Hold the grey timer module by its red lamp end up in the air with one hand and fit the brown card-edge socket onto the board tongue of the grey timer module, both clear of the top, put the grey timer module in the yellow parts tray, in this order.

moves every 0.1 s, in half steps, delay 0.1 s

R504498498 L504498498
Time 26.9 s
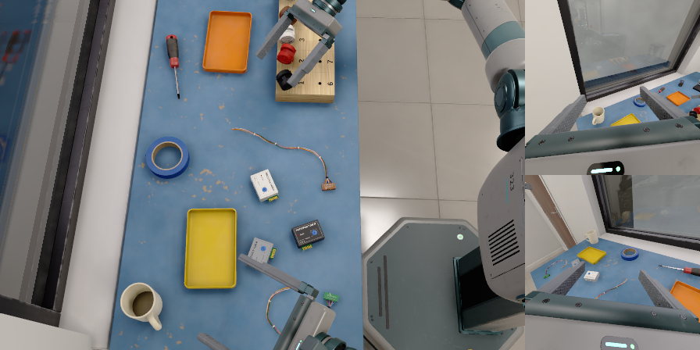C569 R500777424436542436445533577128e624772481 L478719282421537550546482587128e542757193

R506500493503498501500 L503504501501496497500
R511502486506492499460 L503516505502490495460
R518508472514486498460 L502534514502480490460
R525512459521478497460 L504552522502470486460
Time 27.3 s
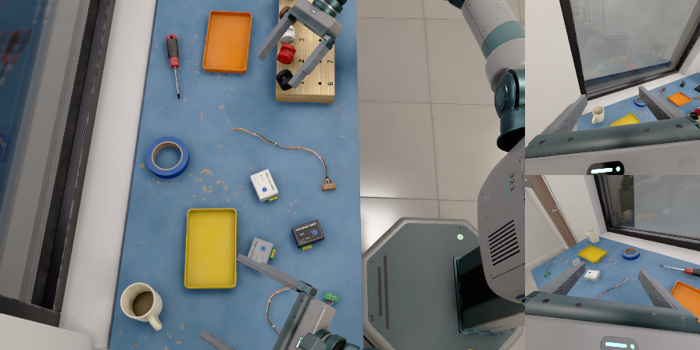C569 R501778423438544435443531576110e624772481 L478720282420538547543481588107e541757193

R532516451523474498460 L505564529502462481466
R535518448526472499468 L507568530501460479500
R537518447526470499500 L508570531501458479500e451478565
R537518447528470498500 L510570531501458479500e457458554
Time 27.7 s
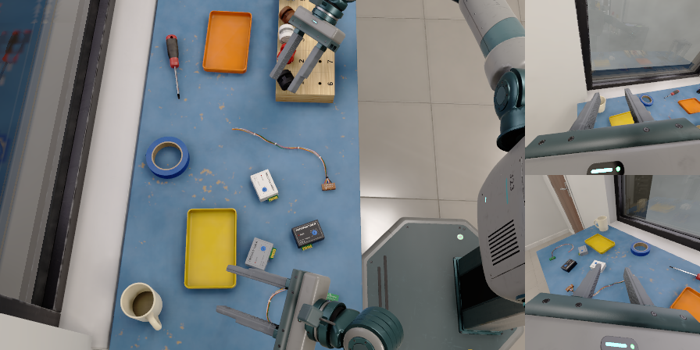C569 R506781414449555433431520569054e619766483 L479733288417547528519476595058e532756205

R538520449527470496500 L509572529503458479500e461450552
R536520450527470496500 L510572526503458479500e462450551
R536520450528470498500 L511574528503460479500e464450559
R535522448528470498500 L511574528501460479500e466444563
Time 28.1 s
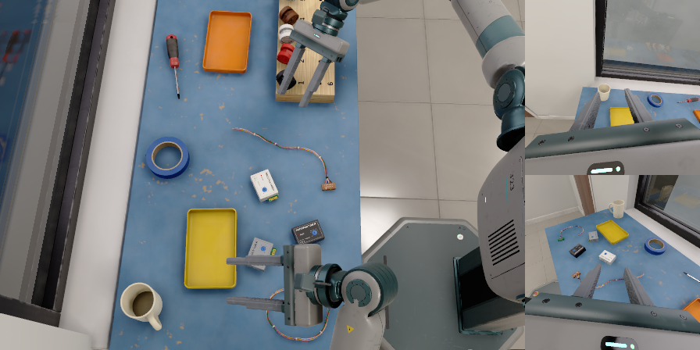C569 R511785407461565435421513561054e614764483 L480744293418556511495474596058e527750212

R535522448528472498500 L512574530503460479500e468436559
R535522448525472497500 L512576530503458479500e470426558
R536524450525470497500 L514576529502458477500
R534524451527470496500 L513576527502458477500
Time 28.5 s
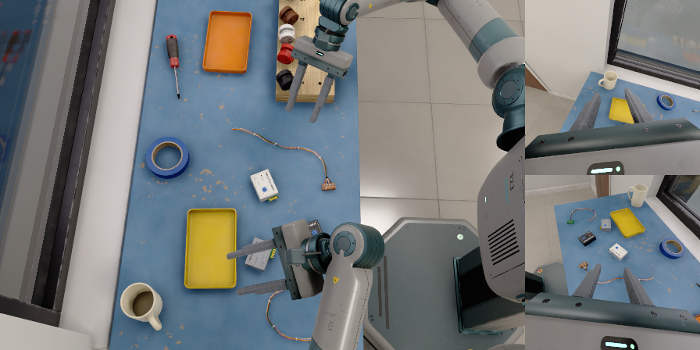C569 R517789398472575440412505548054e605767480 L481757298425565493470474592058e521739222

R534524451527470496500 L514576529503460479500e480442569
R534524451528470498500 L514578529503460479500e482452573
R534526451528470498500 L516580530503460479500e483462572
R534526451528470498500 L517580532503460479500e485472576
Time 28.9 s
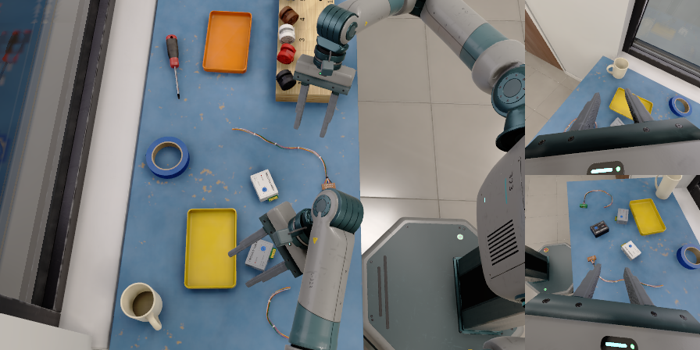C569 R522793390483584449405501532054e594771476 L483770304437574477446479581058e518730234

R534532451527472496500 L517584532503458479500e488476577
R532532451527472496500 L515584533503458479500e490478578
R533534453527472496500 L515586533503458479500e492486572
R533536453526470499500e428514452 L517588532503460479500e492488572
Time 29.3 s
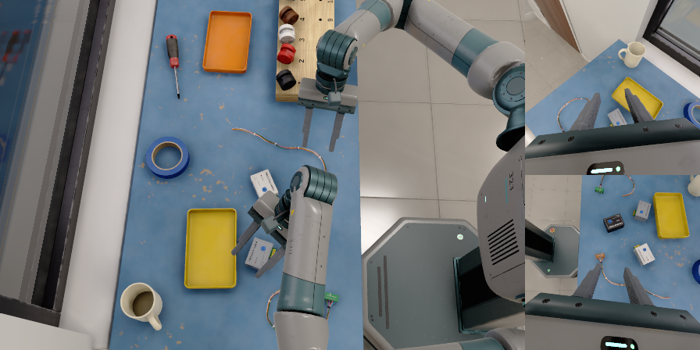C569 R527799382492592461401498516054e582774469 L485785309454581465425486565058e515725247

R532540451526470499500e431498457 L517592532504460480500e498490574
R532548451528470498500e431484462 L516600530504460480500e502490579
R530552455525474497500e438486463 L515598526505464482500e502506570
R525554464521478497500e451494468 L511590519504470485500e500528551
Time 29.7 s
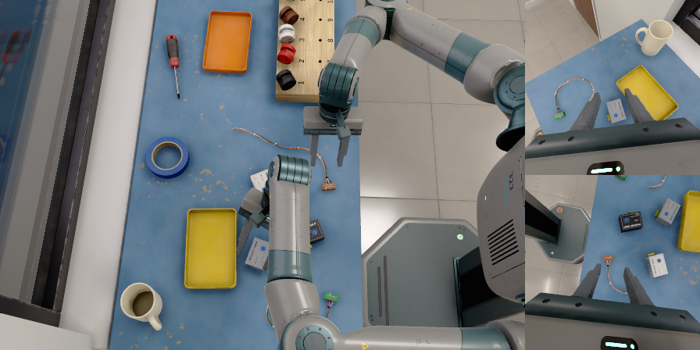C569 R533808374499597477400499497054e567774460 L488803315476587456410496543058e515723263

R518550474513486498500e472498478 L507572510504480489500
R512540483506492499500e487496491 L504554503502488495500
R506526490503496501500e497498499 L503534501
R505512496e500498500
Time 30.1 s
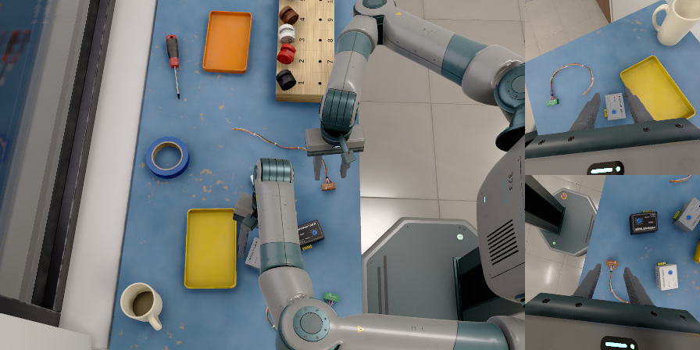C569 R535815370502598483400500490054e563774457 L488814317484588455406500534058e514729267

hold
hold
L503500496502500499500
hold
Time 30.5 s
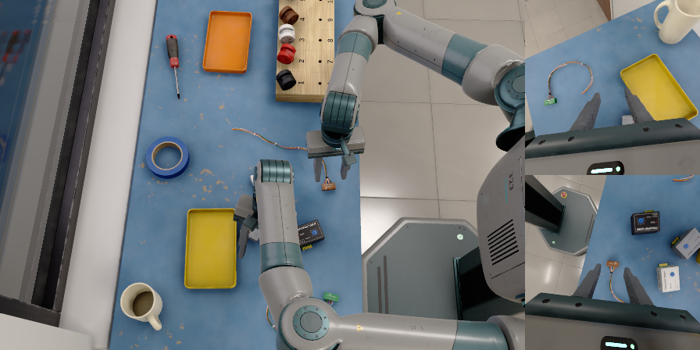C569 R535816370501598483401500490054e563773458 L488815317484588456406500534058e514730267

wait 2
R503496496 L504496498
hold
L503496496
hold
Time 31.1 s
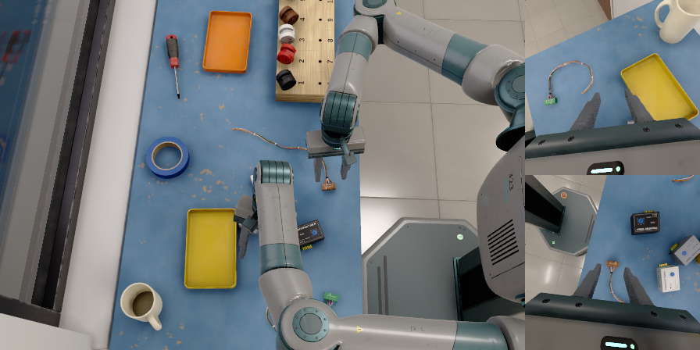C569 R535816370501598482401500490054e563773458 L489815317484588456406500534058e514730267

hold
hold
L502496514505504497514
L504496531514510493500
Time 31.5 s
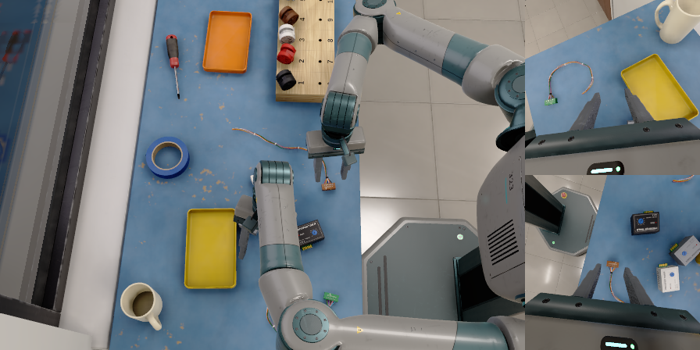C569 R535816370501598482401500490054e563773458 L489814317484589457406500534060e514729266

L504494556524516491500
L502494574530520488500
L503498596532522487500
L502502607530522488500e502520532
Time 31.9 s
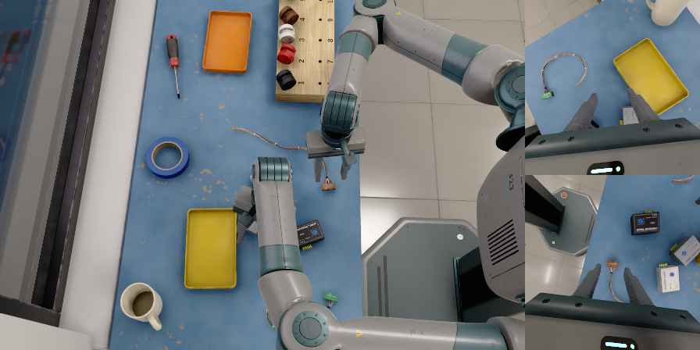C569 R535816370501598482401500490054e563773458 L489814329487595472410501544072e514731266

L502512603523516491500e503524552
L502522583e506526555
L502528556e506526546
L501532530
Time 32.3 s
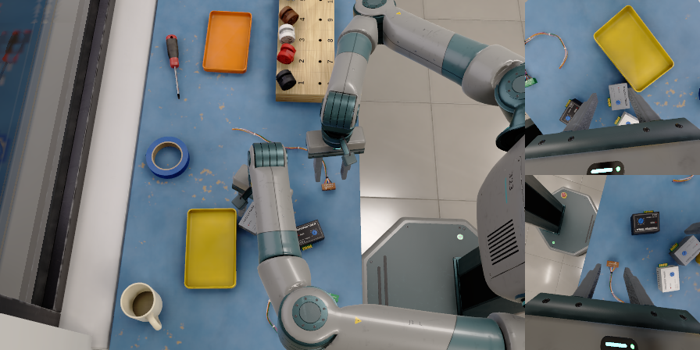C569 R535816370501598482401500490054e563774458 L489816343489598481413500550072e515734273

L501536511
L500540500
L502538495
L507534492
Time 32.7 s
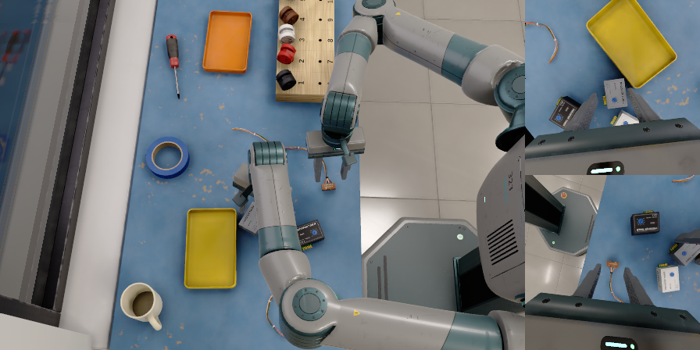C569 R535816370501598482401500490054e563774457 L489824345489598482413500550072e515739277

L516524488
L524516484
L527506483
L527502483
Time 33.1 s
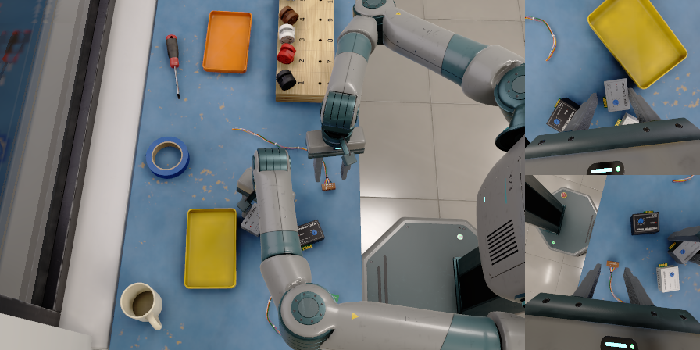C569 R535816370501598482401500490054e563774457 L492827343489598482413499550072e515741274

L522500485
L517498490
hold
hold
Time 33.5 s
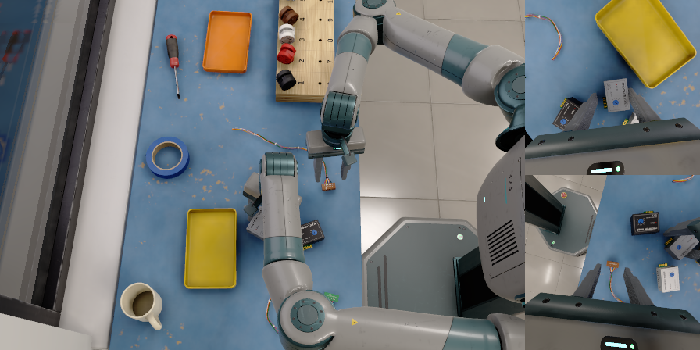C569 R535816370501598482401500490054e563774457 L495828342489598482413499550072e515741272

hold
hold
R503518496502500499500 L490500489
R503538496 L480500481501500497492
R503554496 L472502474
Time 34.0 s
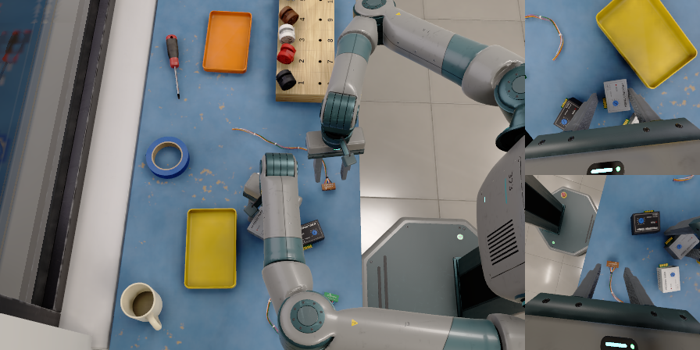C569 R535818370502599483401500490054e564775457 L493828341489598482413500550064e515741271

R500556496 L474502473
R500546496 L477502475
R501534497 L484500481
R503522496 L491500486
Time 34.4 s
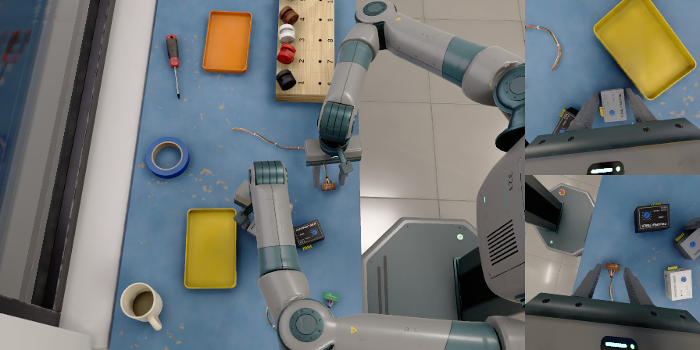C569 R535826370502599483401500490054e566779457 L489828337490598482413500550064e515742269

hold
R503504496 L499498494
hold
L501498497
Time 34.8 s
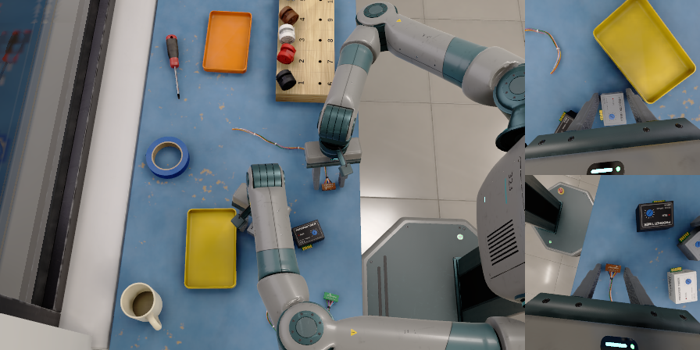C569 R535829370502599483401500490054e567780457 L488828336490598482413500550064e514742267

R502498499500500500460 L502498499500500500460
R502498499500500500460 L502498499500500500460
R502498499500500500460 L502498499500500500460
R502498499500500500490 L502498499500500500490
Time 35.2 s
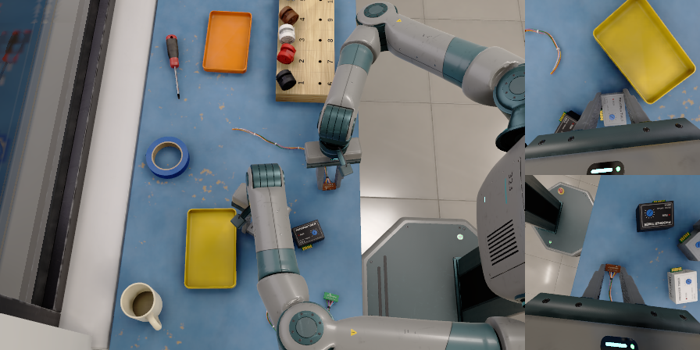C569 R535829370502599483401500490034e567780457 L488828336490598482413501550049e514742267

R501498497500500500490 L501498497500500500490
R501498497500500500490 L501498497500500500490e501496502
hold
R502498499
hold
L504498498
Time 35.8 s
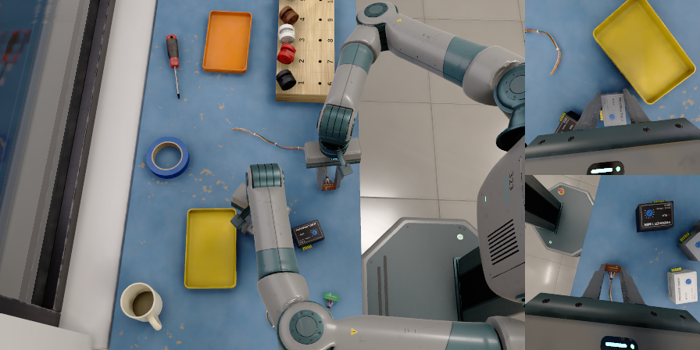C569 R535829370502598483401500490034e567780457 L488828336490598482413501550049e514741268

hold
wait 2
R501474497 L502476499
R503448496 L504452498
R502410495497500499500 L506414499505500502500
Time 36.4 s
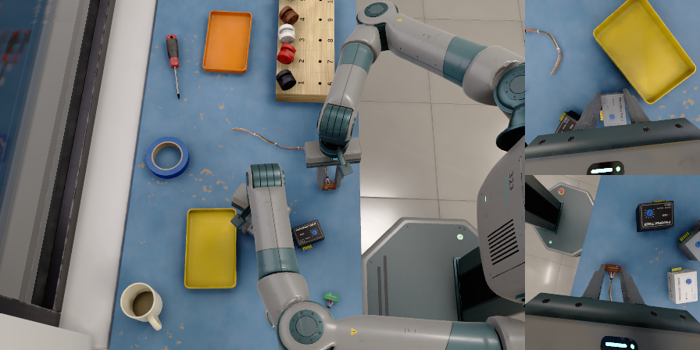C569 R535827370502598483401500490034e566778457 L488827336490598482413501550049e514739267

R506382493494502496500 L513390498510502502500
R506364488488504494500 L518378500522502505500e499436438
R508358485482508491500 L521380501532502507500e503440417
R510360480475510485500 L522394505539504508500
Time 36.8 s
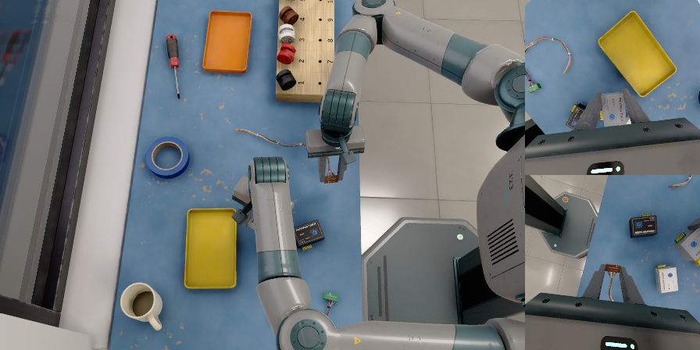C569 R535808369503598478400501492034e561769458 L490809336488599490414494551049e514729258

R512364474469514481500 L525408506544504508500
R512380470464516480500 L523424507545504507500
R511400468459516480500 L523432507545504507500
R511420466458516478500 L523438507546504509500
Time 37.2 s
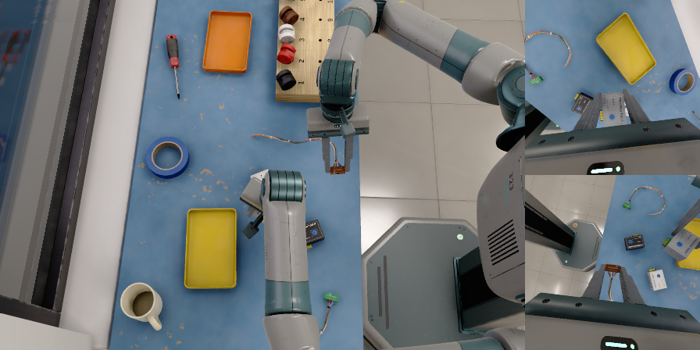C569 R537786365510592461401510499034e561763460 L494795337483597514416478549049e516726241

R510436469457518479500 L523444507546504509500
R510448469457518479500 L523448507546504509500
R508456470458518478500 L523450507546504509500
R507464468458518478500 L523450507546506509500
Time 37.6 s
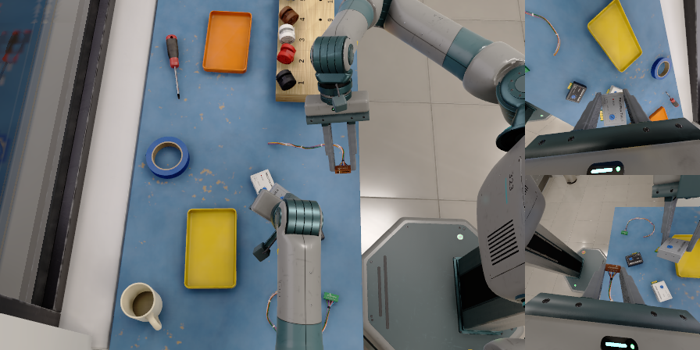C569 R539776360516578439403523504034e568765464 L497785339478589540418461543049e520731226

R505470469458518478500 L522452505545506510500
R505476469459518480500 L524454504545506510500e534548426
R504478471457518480500 L524456504546504509500e537552425
R502482472457518480500e554542512 L524458504546504509500
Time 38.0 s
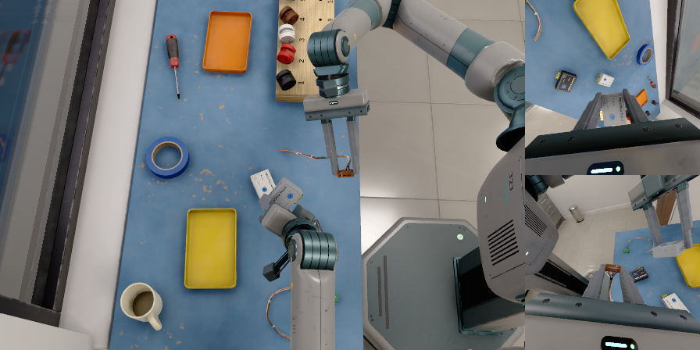C569 R539771355517559421407537507034e576772467 L500778340475575562422447533049e525739213

R501486473459518480500 L526460503546504509500
R501488473458518478500 L526458503547504511500
R499492474458518478500 L527460501547504511500
R496494473459518480500 L527462501547504511500
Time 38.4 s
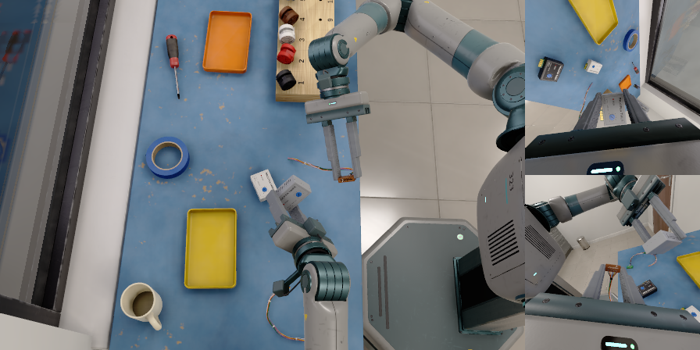C569 R539769351515539409412548506034e583777468 L504772341473557577425437521049e530746205

R494494474459518480500 L527464501546506509500
R492496473459518480500 L529464500546506509500
R488494475459518480500 L529466500545504510500
R484494476463516482500 L528472498540502510500
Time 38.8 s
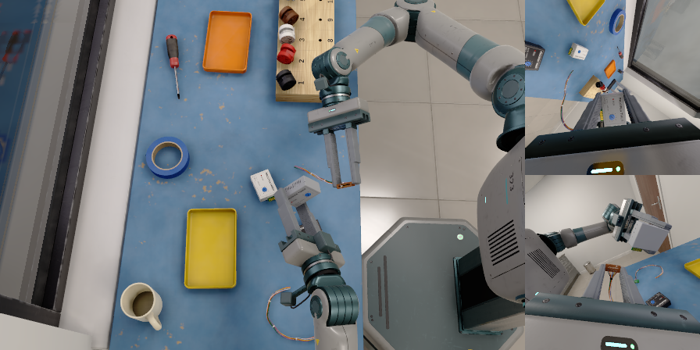C569 R538768346508512401420560501034e594790466 L508765341473530591430429503049e540763197

R482490480469514486500 L528478498535502508500
R481486483480508490500 L524486500525502506500
R481482487488504494500 L521492499517502503500
R485484492
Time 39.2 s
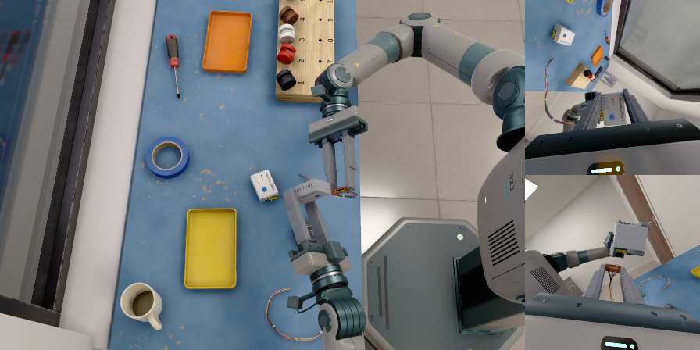C569 R535767343501495400425566496034e596798461 L512762341473512596433426490049e546774195

R493490494497502499500
L504498500503500501500
L504498500
hold
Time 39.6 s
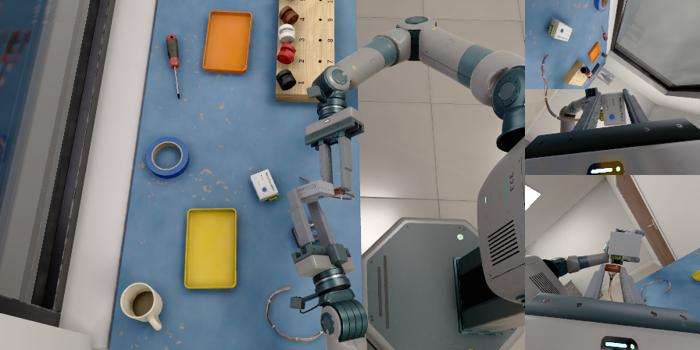C569 R533765342500493400426567495034e595798460 L514762341473509596433426488049e547776195

hold
R497496499499500503500
R493494499497498504500
R488494499498498505500
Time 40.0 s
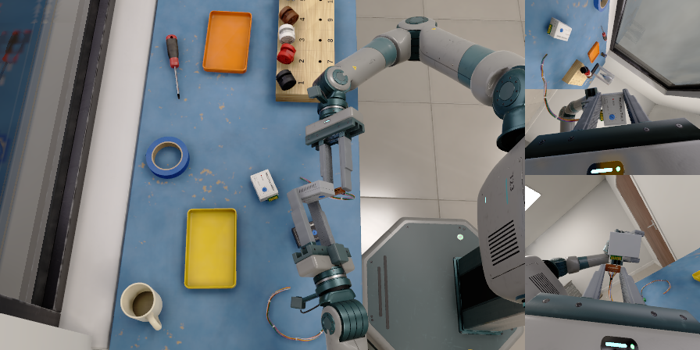C569 R533765342500493400426567495034e594799460 L514762341473508596434426488049e547776195

R488494497498498505500
R490494498
R495492498498500501500
R495492498
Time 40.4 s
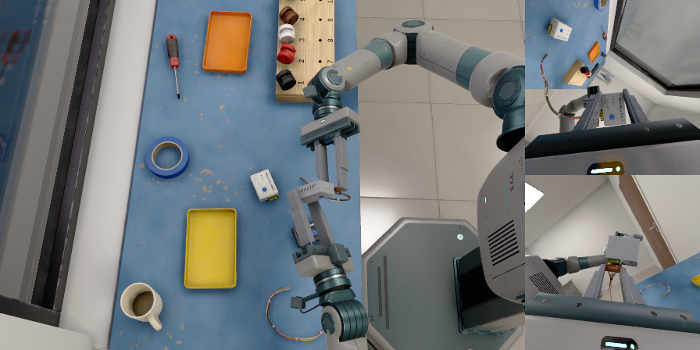C569 R531764342501492400424565493034e593799458 L514762341473508596434426488049e547776195

R495490498
R492488497
R489486496
R485482496499502498500
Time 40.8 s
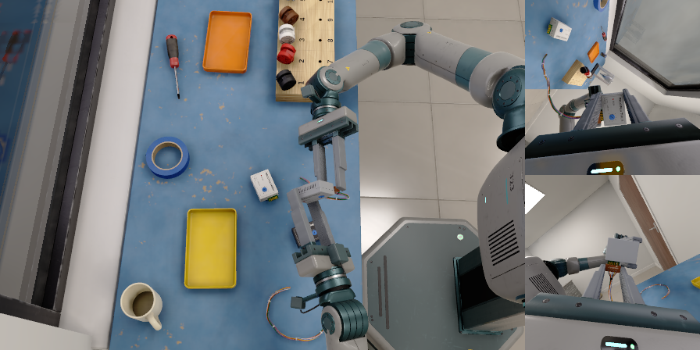C569 R530763342502491400424565493034e591799458 L513762341473508596434426488049e547776195

R480480496500502496500
R478476495
R476476496498504496500
R478480495
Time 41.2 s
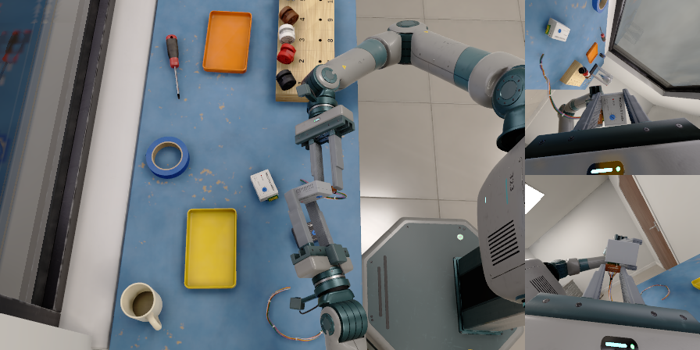C569 R528761341503492400425566493034e587797457 L512761340471508596433427486049e548777195

R485486496
R496494500
R505502502497506504500
R512510503
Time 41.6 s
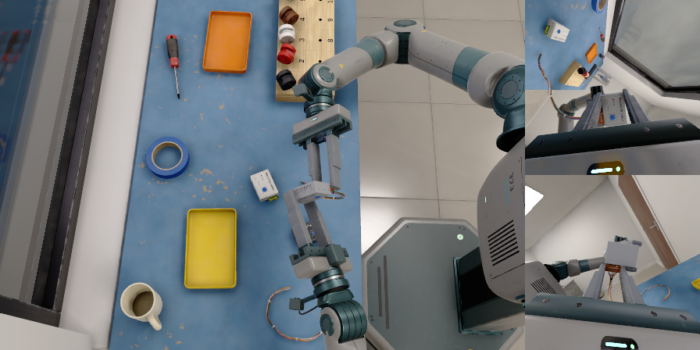C569 R527760341503492400426567493034e587797458 L512761340471507595433427486049e548777196

R514512502496504506500
R512510501
hold
hold
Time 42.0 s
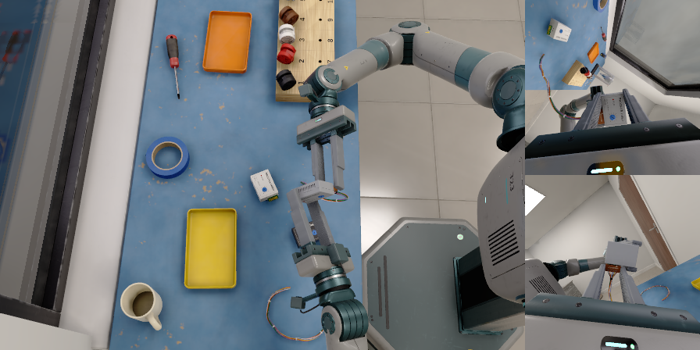C569 R529762342501490400424565493034e590799458 L514762341473509596434426488049e547777196

hold
R503500501503500501510
R504500503502500499508
R506502517
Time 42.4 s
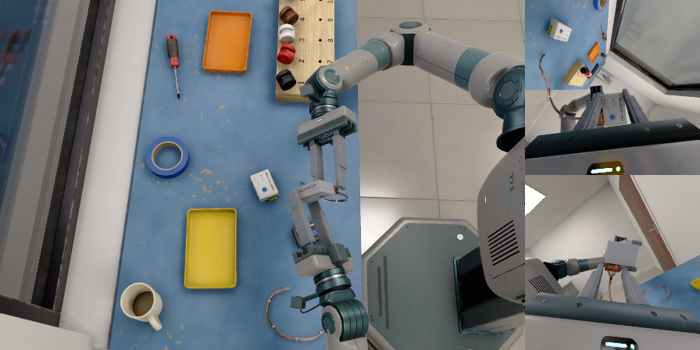C569 R529762342501491400424565493044e591799458 L514762341473509596434426488049e547776195

R508506536500500500500 L500498500
R512504563 L482500500498502501500
R518498584 L460502499492504502500
R520488597 L442514499480508505500e458394491
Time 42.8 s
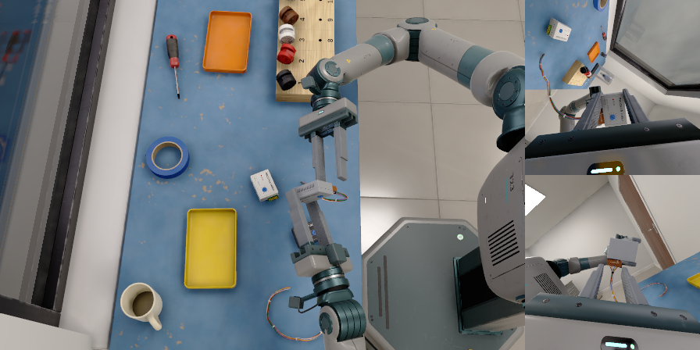C569 R530763349501491400424565493042e595798460 L512762341474509596434426489049e547776195

R520476597500500500528 L435524498469512508500e449366500
R518468584 L436532495461514512500e450368511
R517464567 L439534493458516513500e454384520
R512468548 L446534493456516514500e459412531
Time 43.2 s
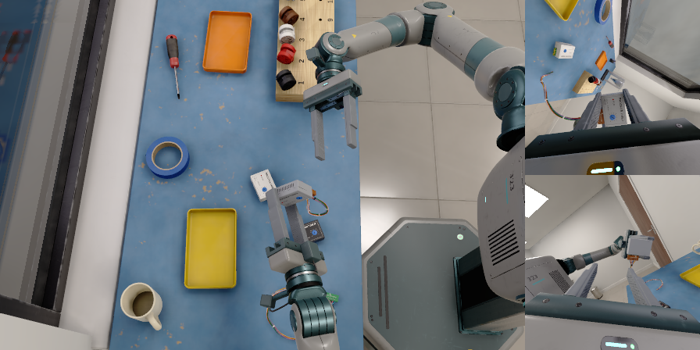C569 R533759366500491400424565494070e605791469 L500767341480527594438422509049e538752196

R508476531 L451534495456518514500e461432539
R506484517 L455534495457518512500
L457536494457518512500
L457534494458518513500
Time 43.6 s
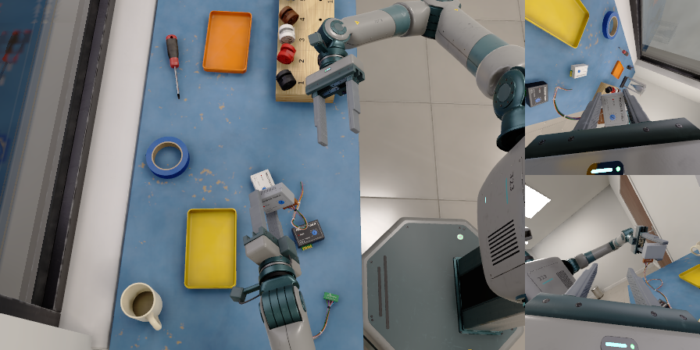C569 R534756370501491400424565494070e607788471 L491774340487548587446423535049e531742203

L459536493456518514500
L458536491456516514500
L458536491456516514500
L457536489458516513500e465456572
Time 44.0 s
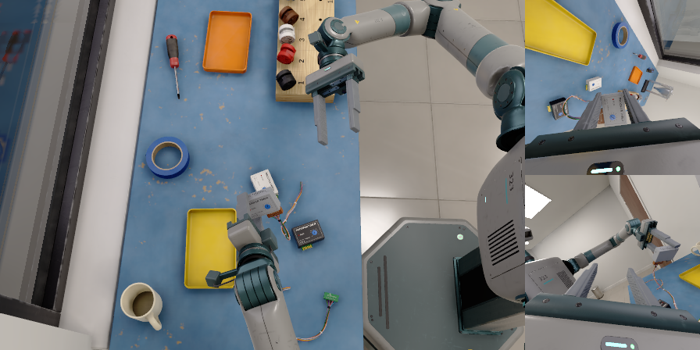C569 R534756370501491400424565493070e607788471 L484780339491568573457431559049e525736212

L457538489458516513500e468454573
L455538490456516514500
L457538489456516514500
L455538490456516514500
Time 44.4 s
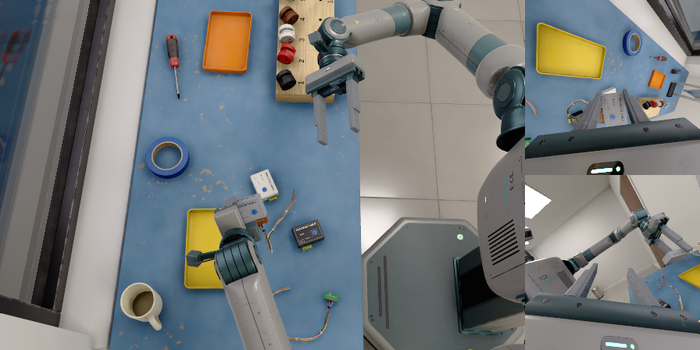C569 R534756370501491400424565493070e607788471 L477786338492581557468443576049e521730221

L456538488456518514500
L454540487456518514500
L454542487456518514500
L454544487456516514500
